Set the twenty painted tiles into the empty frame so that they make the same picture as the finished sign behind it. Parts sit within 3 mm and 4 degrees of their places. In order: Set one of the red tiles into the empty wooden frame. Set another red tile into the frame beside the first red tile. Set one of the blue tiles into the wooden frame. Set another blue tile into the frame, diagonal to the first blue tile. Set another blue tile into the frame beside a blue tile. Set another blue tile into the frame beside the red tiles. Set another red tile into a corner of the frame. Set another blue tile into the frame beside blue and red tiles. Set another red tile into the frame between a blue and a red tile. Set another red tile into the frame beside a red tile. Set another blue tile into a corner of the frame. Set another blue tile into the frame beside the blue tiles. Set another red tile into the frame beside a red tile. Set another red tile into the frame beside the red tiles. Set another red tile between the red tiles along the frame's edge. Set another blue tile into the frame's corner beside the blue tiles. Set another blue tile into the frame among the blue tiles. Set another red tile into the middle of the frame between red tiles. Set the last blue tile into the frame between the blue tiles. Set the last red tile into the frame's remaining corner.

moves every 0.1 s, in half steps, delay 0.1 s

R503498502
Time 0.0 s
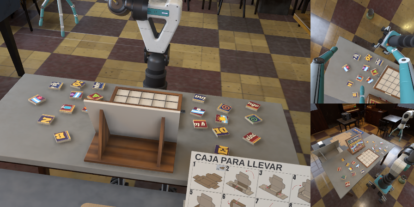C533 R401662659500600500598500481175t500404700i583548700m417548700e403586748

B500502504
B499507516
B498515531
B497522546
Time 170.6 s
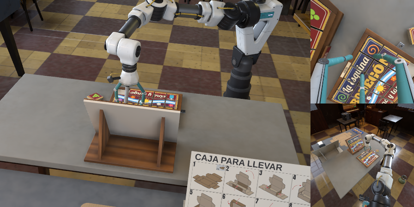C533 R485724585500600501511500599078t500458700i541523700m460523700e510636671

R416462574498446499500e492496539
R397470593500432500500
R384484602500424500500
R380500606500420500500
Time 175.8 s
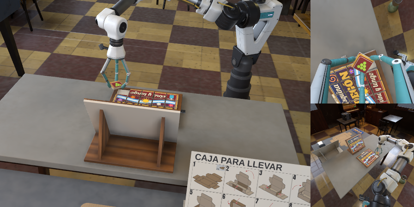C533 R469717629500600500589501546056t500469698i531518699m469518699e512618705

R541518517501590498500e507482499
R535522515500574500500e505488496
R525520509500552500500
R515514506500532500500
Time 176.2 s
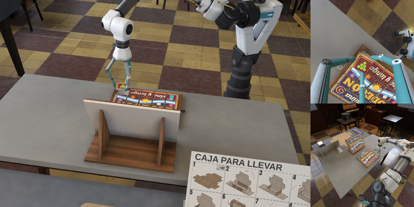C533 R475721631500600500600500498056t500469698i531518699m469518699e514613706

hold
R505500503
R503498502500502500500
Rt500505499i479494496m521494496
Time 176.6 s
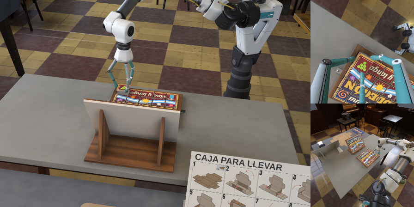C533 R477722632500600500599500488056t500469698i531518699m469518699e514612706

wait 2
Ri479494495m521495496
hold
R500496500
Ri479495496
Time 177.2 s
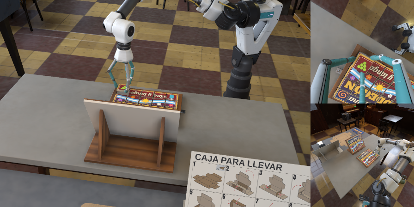C533 R477722632500600500599500488056t500469698i531518699m469518699e514612706

hold
Rt500504499
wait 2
R499506502i479495495
R499514502t500503500i484496497m516496497
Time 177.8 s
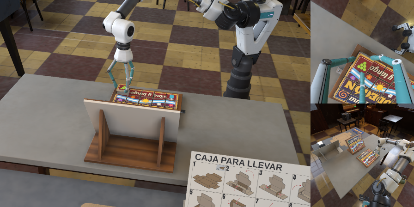C533 R476722631500600500599500488056t500469698i531519699m469519699e514612706

R499516502t500501500i495499499m505499499
R499512502t500499500i501500500m499500500
Rt500499500i501501500m499501500
R502500501t500498500i501501500m499501500
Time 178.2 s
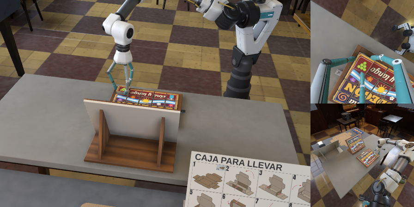C533 R476725631500600500599500488058t500469699i533519699m468519699e513613705

Rt500497500i501501500m499501500
Rt500492500i504503500m495503500
Rt500492500i504502500m494503500
Rt500494501i502501500m494503500
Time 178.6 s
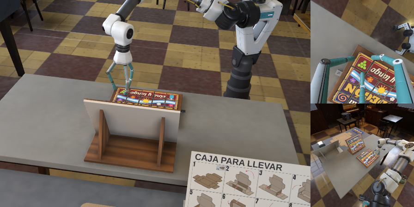C533 R476725631500600500599500488064t500464699i535520699m466520699e513613705

Rt500497501
Rm499500500
R502490501m501500500
R502474501
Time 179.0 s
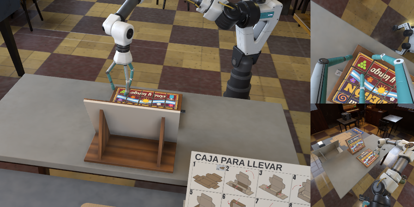C533 R476725631500600500599500488074t500458699i537522699m461523699e513613705

R502452501t500493500i505503500m495503500
R503432502t500488500i510506500m490505500
R503416502t500484500i514508500m486508500
R503408502t500483500i515508500m485508500e509478508
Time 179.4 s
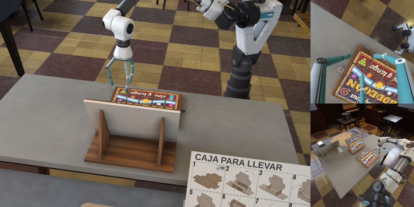C533 R476718631500600500599500488091t500448700i544526700m454526699e515611706

R502406501t500488500i511506500m490506500e510480506
R501404503m496503500e511480504
R502408501e512478500
R503412502e511480497
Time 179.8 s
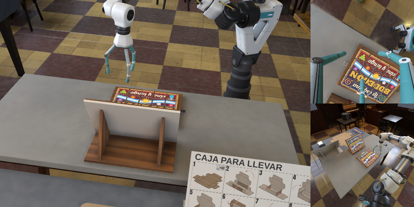C533 R476702632500600500599500488119t500434700i557533700m443533699e517606709

R503428502
R503450502
R502470501
R502486501
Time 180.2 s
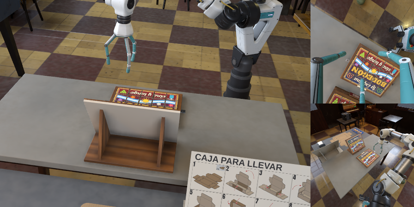C533 R476691632500600500599500488119t500434700i557533700m443534699e520601710

hold
hold
hold
hold
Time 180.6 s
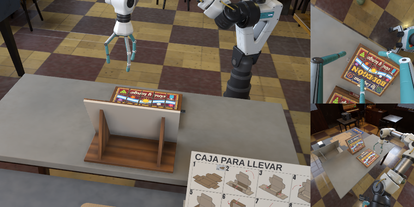C533 R476691632500600500599500488119t500434700i557533700m443534699e520601710

hold
hold
hold
hold
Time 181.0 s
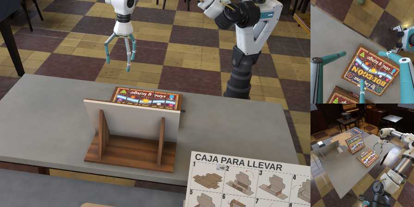C533 R476691632500600500599500488119t500434700i557533700m443534699e520601710

hold
hold
hold
hold
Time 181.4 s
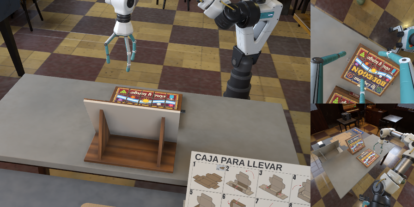C533 R476691632500600500599500488119t500434700i557533700m443534699e520601710

done
